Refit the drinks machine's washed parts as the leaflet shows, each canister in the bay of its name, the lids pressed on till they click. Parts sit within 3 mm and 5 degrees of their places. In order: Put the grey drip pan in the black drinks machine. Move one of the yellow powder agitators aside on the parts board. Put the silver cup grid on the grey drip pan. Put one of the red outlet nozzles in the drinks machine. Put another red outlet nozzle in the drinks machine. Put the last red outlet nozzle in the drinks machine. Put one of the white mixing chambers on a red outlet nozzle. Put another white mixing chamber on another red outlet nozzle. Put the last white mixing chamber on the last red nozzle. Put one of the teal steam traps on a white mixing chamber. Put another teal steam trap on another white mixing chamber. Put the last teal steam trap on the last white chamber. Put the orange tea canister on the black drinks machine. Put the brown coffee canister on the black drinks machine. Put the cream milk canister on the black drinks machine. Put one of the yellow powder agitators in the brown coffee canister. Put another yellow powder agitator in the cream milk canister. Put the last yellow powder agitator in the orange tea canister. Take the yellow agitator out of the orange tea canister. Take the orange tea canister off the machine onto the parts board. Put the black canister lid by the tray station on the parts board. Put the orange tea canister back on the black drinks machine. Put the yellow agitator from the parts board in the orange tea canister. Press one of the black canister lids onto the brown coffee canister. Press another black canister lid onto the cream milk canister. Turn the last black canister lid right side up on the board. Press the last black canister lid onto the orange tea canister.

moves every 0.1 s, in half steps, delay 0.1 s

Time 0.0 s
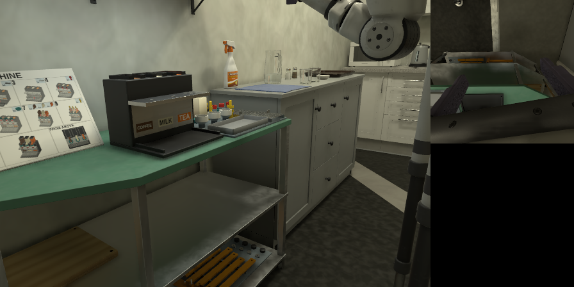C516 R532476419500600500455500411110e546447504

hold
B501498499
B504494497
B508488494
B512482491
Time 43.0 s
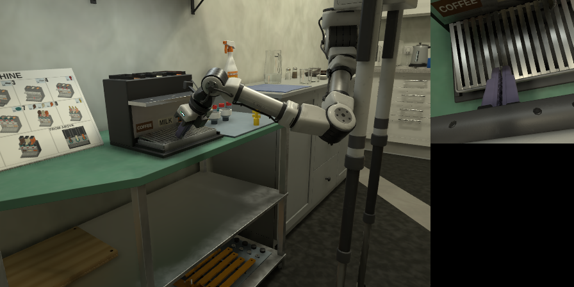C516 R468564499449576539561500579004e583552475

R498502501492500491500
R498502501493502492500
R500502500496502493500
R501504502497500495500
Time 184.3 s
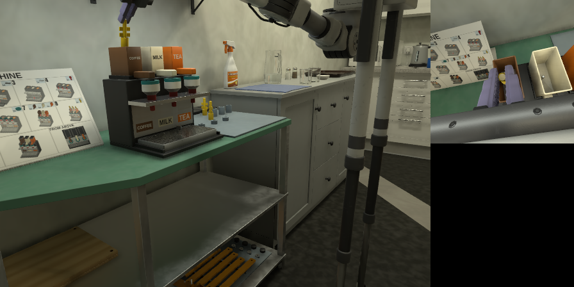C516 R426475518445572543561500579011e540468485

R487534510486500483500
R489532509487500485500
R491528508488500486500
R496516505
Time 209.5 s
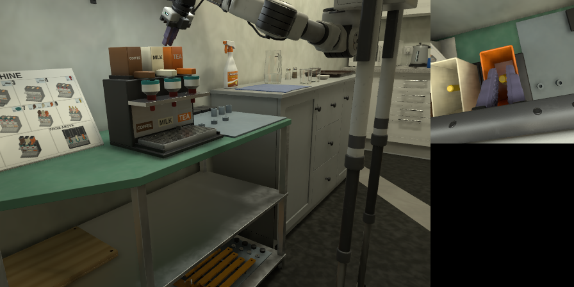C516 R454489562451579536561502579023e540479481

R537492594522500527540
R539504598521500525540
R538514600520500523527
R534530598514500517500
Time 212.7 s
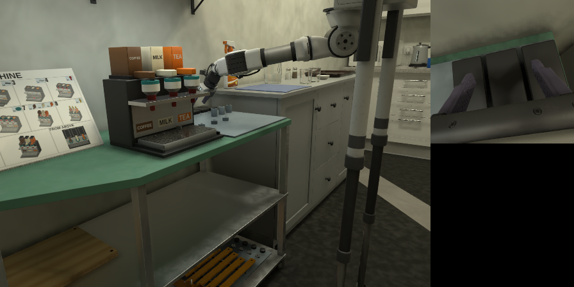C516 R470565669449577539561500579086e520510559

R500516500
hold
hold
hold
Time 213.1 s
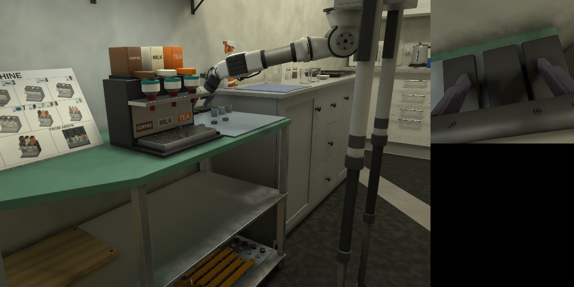C516 R470567669449576539561500579110e521512559

hold
R499500498
R499488498
R497476499500500500500
R498478501
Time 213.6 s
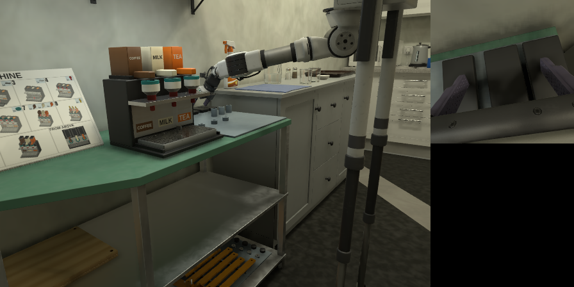C516 R470565669449576539561500579110e520511559

hold
hold
R500500500500500500460
R500500500500500500460
R500500500500500500460
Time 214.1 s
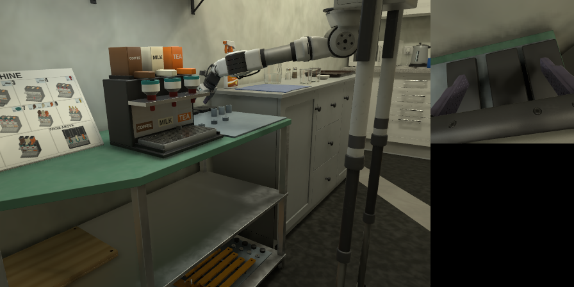C516 R470564669449576539561500579110e520511559

R500500500500500500463
hold
hold
hold
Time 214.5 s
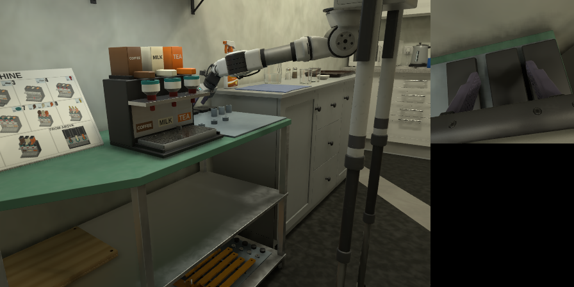C516 R470564669449576539561500579069e520511559

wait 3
R500504500500500500517
R501510502
R501520502
R500524500500500500537
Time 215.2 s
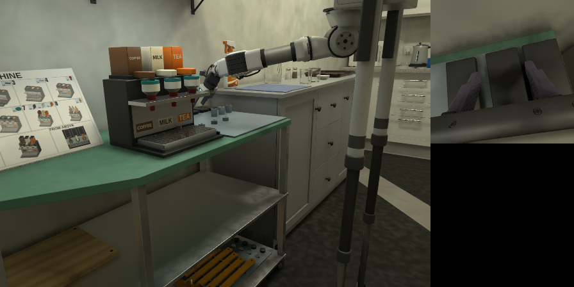C516 R470565669449576539561500579073e520511559

R500518500
hold
hold
R501504497
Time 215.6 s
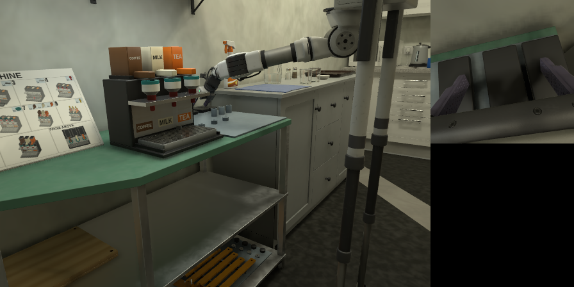C516 R470567669448576539561501579110e521513559

R501490497
R499476498
R498476501
hold
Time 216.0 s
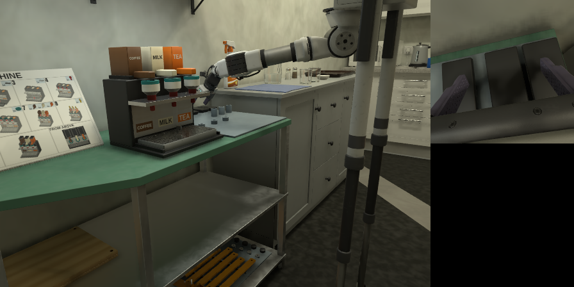C516 R470564669449576539561500579110e520511559

hold
R500500500500500500460
R500500500500500500460
R500500500500500500460
hold
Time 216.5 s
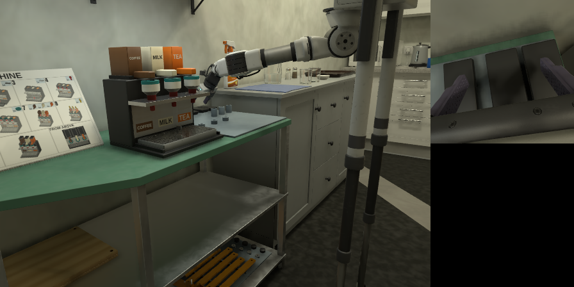C516 R470564669449576539561500579110e520511559

R500500500500500500460
hold
hold
hold
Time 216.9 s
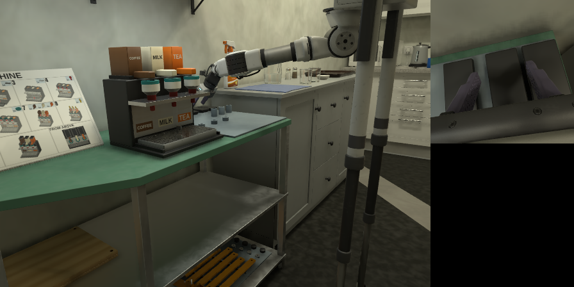C516 R470564669449576539561500579068e520511559

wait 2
R500504500500500500518
R500510500
R500520500
R500528500500500500540
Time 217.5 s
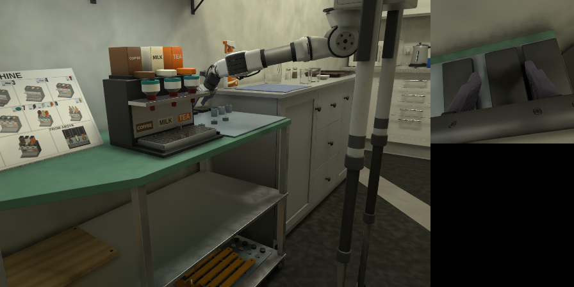C516 R470566669449576539561500579075e521512559

R500522500500500500536
hold
hold
R503506501
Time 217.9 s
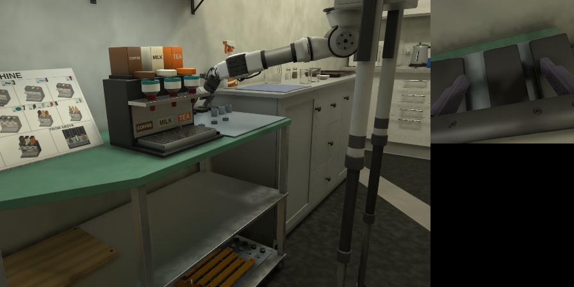C516 R470568669448576540561500579110e521513559

R503490501
R501476502
R498474501
hold
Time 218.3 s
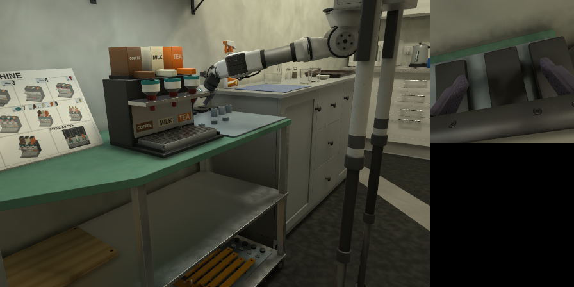C516 R470564669449576539561500579110e520511559

hold
R500500500500500500460
R500500500500500500460
R500500500500500500460
R500500500500500500464
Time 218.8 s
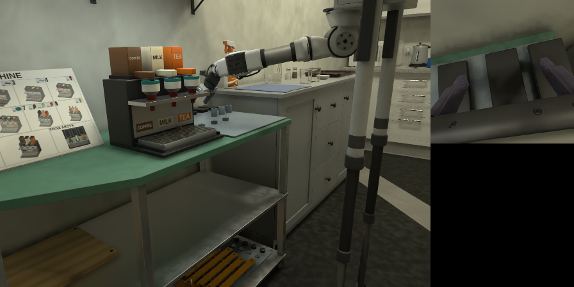C516 R470564669449576539561500579096e520511559

hold
hold
hold
hold
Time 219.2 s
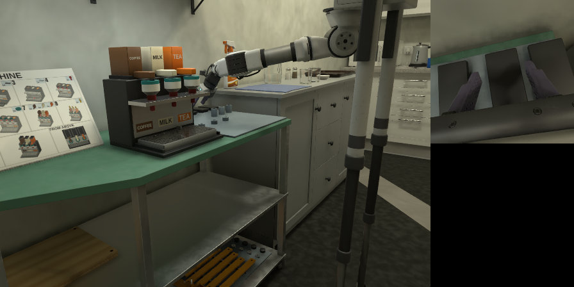C516 R470564669449576539561500579067e520511559

R500520500
R500536500500500500460
R500532500500500500460
R499512498500500500460
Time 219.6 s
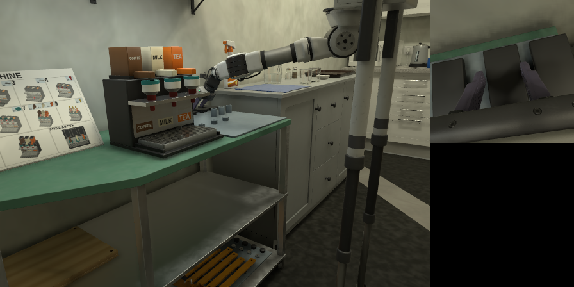C516 R470567669449576540561500579048e521513559

R500514500497500499460
hold
hold
hold
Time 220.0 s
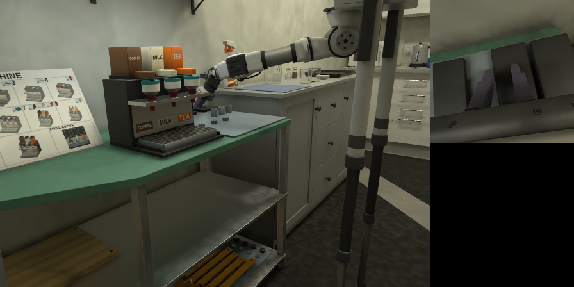C516 R470567669448576540561500579028e521513559

hold
hold
hold
hold
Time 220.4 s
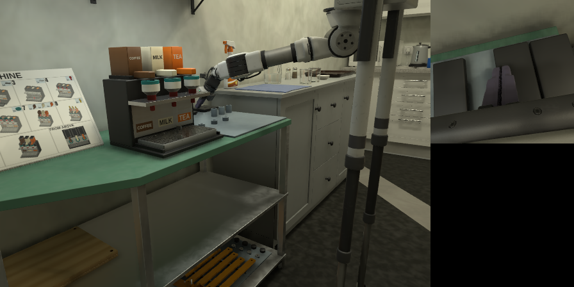C516 R470567669448576539561500579000e521513559

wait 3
R503506501
R503496501499500498540
R501476502499500498540
R500458500500500500540
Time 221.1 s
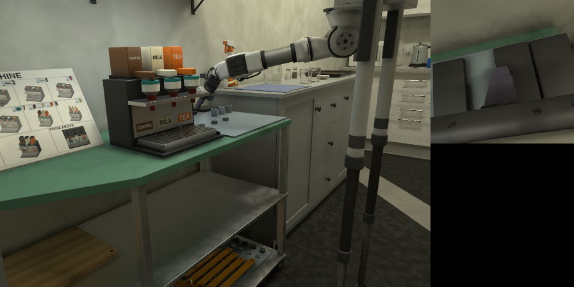C516 R470567669448576539561500579000e521513559

R499452498500500500540e494470497
R499462498499500498540e495472498
R498478501500500500533
R501492502500500500500
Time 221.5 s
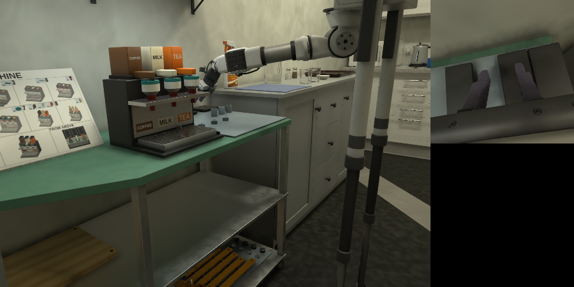C516 R470558669449577539561500579054e520507558

hold
hold
R506514506500500500505
R511526512
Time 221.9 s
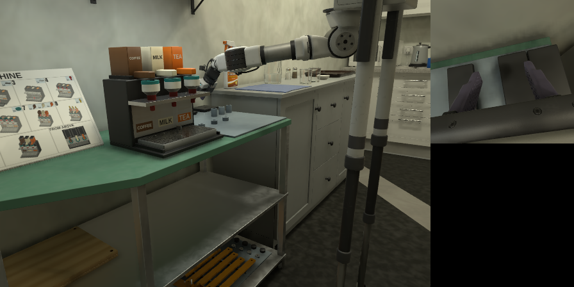C516 R470558669449576539561500579070e520507559

R514534517
R512534516
R510534510
R505528504500500500540
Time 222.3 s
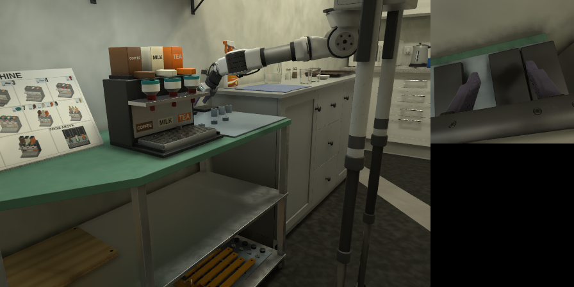C516 R473565672449577539561500579070e521511562

R500516500
hold
hold
R500498500
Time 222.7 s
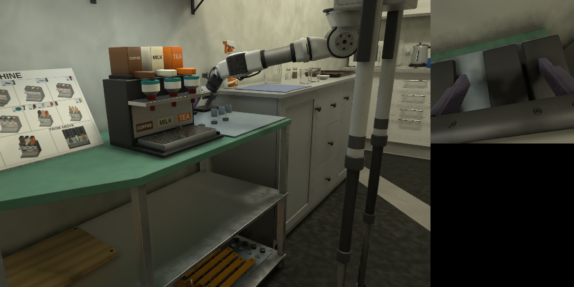C516 R473567672449576539561500579110e521512562

R500486500
R500474500
R500478500
hold
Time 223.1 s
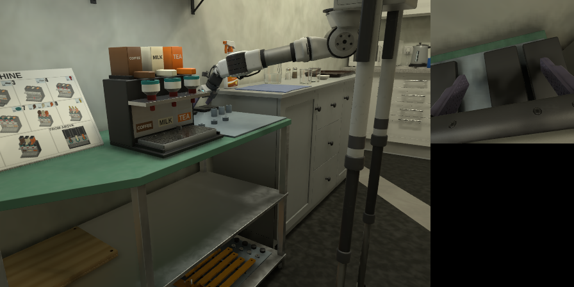C516 R473565672449577539561500579110e521511562

hold
R498500501500500500460
R500500500500500500460
R500500500500500500460
hold
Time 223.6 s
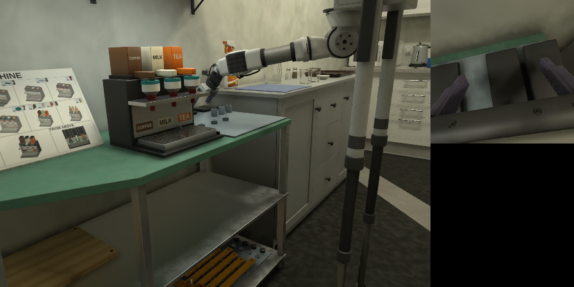C516 R473564672449577539561500579110e521510562

R500500500500500500460
hold
hold
hold
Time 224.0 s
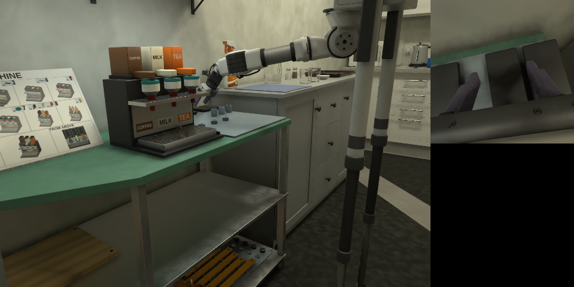C516 R473564672449577539561500579068e521510562

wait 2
R497508499500500500523
R497516499
R498524501
R500526500500500500540
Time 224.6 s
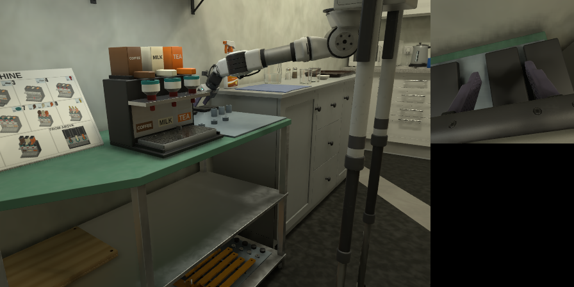C516 R472566672449577539561500579068e521512562

R500520500500500500540
R502512499500500500527
hold
R500508500
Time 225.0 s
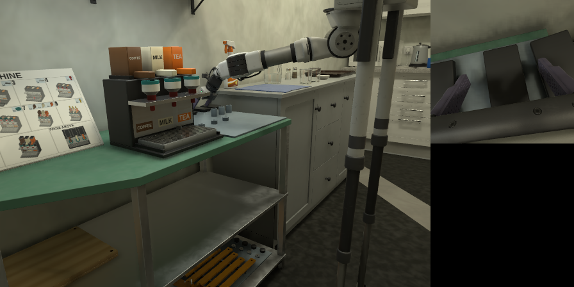C516 R472568672449576540561499579110e521513562

R500494500
R500480500496500500460
R500478500498500501460
R500488500500500500460
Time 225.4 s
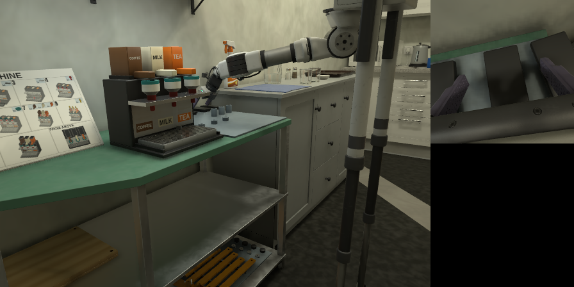C516 R472565673449577539561500579110e521511562

hold
hold
R500500500500500500473
hold
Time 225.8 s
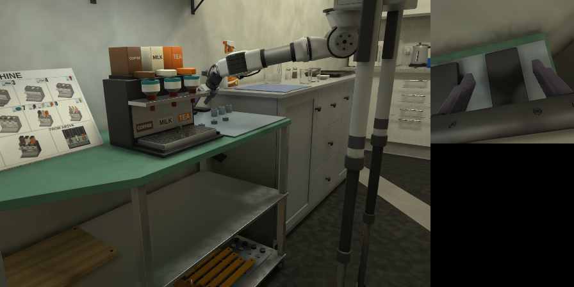C516 R472565672449577539561500579073e521511562

hold
hold
hold
hold
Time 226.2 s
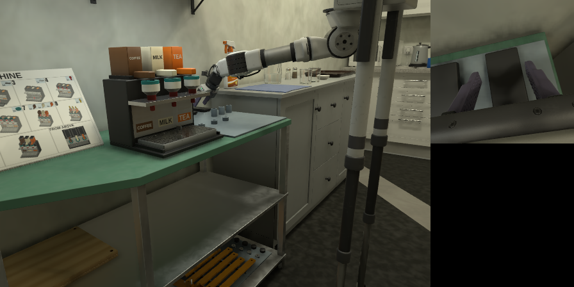C516 R472565672449577539561500579068e521511562

hold
R502502499
R502504499
R502516499
R500526500500500500540
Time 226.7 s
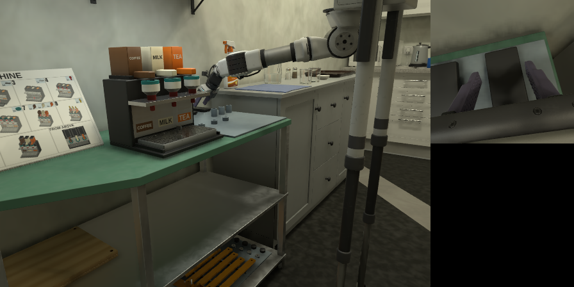C516 R472565672449576539561500579068e521512562

R501522502500500500540
R501508502500500500540
R500500500500500500540
R500500500500500500540
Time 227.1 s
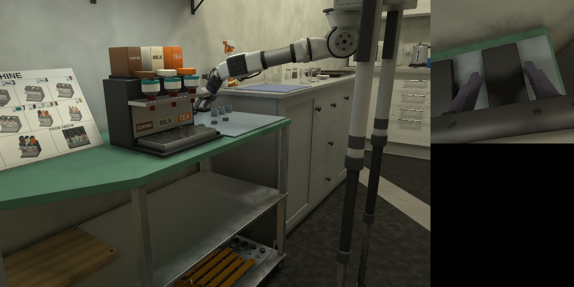C516 R473569672449577539561500579072e522513562

R500500500500500500531
hold
hold
R500496500
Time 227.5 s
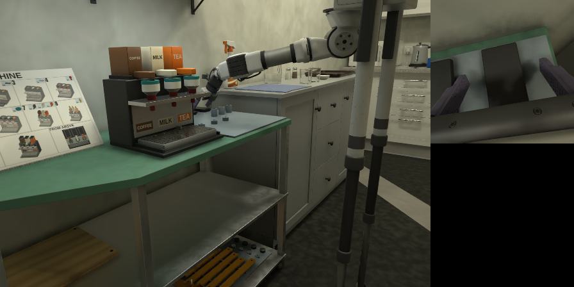C516 R473569672449577539561500579108e522513562

R500482500
R499468498
R499474498
R500490500
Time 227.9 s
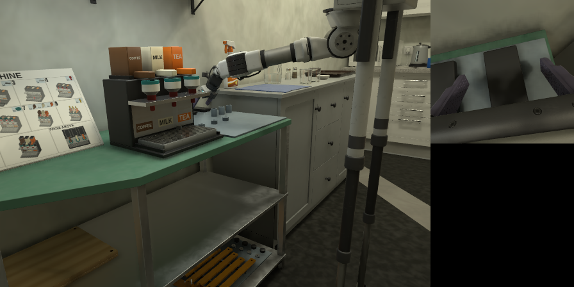C516 R473564672449576539561500579110e521511562

hold
R500500500500500500460
R500500500500500500460
R500500500500500500460
hold
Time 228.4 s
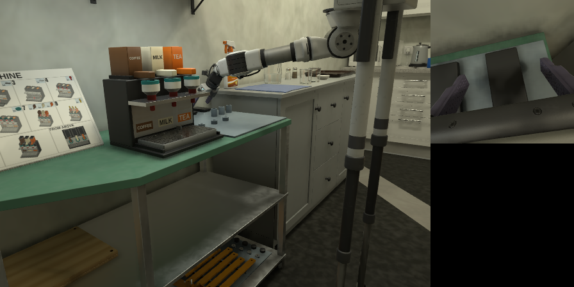C516 R473564672449577539561500579106e521511562

R500500500500500500464
hold
hold
hold
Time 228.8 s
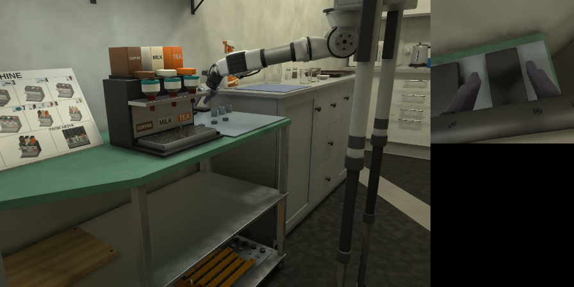C516 R473564672449577539561500579066e521511562

hold
hold
R500486500
R503470498
R522454494
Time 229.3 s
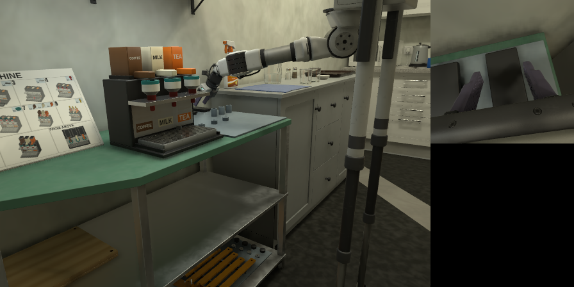C516 R473562672449577539561500579063e521509562

R545450491
R568454487
R582462482
R589468480e494476481
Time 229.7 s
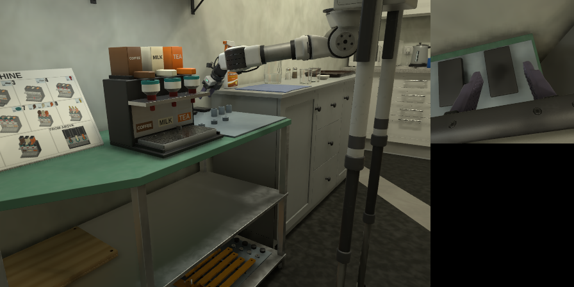C516 R483553670449576539561500579063e519505557

R592470480e496480489
R595472481e498484497
R598476482
R596478483
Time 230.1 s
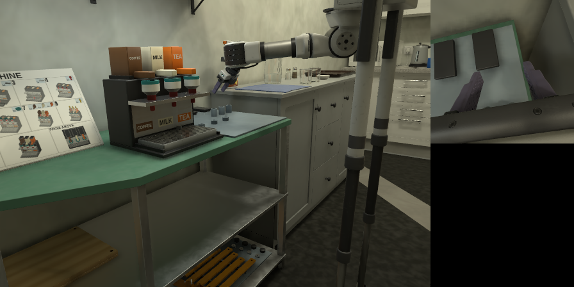C516 R503546666449576539561500579063e518502555

R596478483
R598480482
R593482482
R578484484
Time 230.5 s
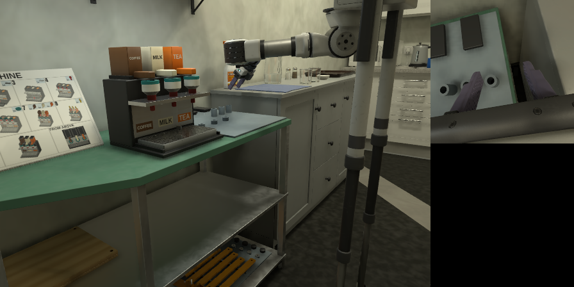C516 R520542663449576540561500579063e518500556

R558488488
R531494494498502501500
hold
hold
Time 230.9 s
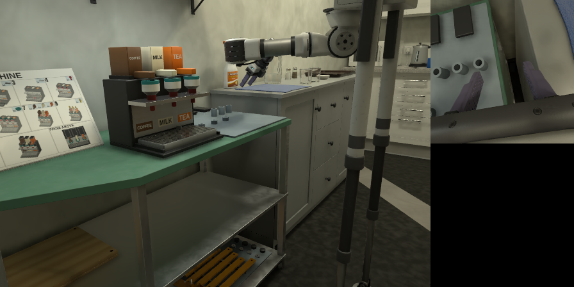C516 R533540661449576540561500579063e519499559

hold
B497500500
B488500500
B475500500
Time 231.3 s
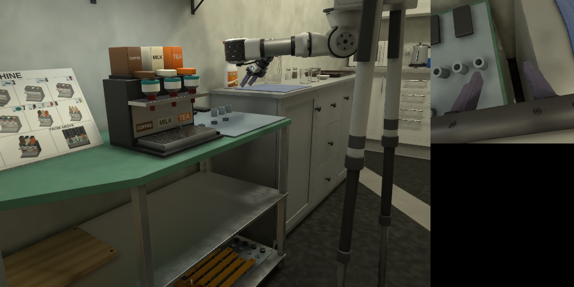C516 R533540660449576539561500579063e519499559

R503496498 B462500500
B451500500
B442500500
B437500500
